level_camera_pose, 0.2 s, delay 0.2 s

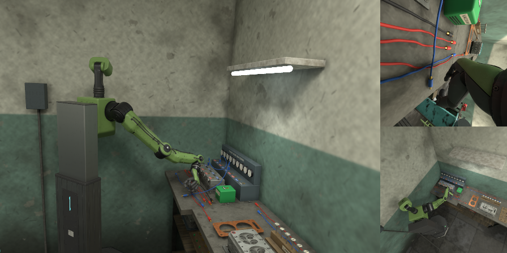R 6 663 1506, -71 60 -35, 60 27 -75, 14, tips 17 26 106, 17 68 108, 6 43 74, -10 40 66. Base. Camera 1513, 1 16 99, 100 -5 0
R501666626429560465560527425014t500500500i500500500m500500500r500500500 B500500500

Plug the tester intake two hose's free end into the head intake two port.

R500668626430563466558521421014
